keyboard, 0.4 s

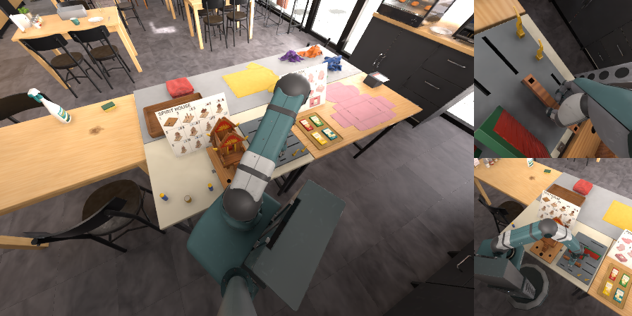R 234 811 589, -36 84 41, 36 53 -77, 8, tips 18 51 119, 23 72 99, 5 74 104. Base. Head -51 58. Camera 864, 0 85 53, 100 0 0

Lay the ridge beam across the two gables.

> a1 r8 q1 x8
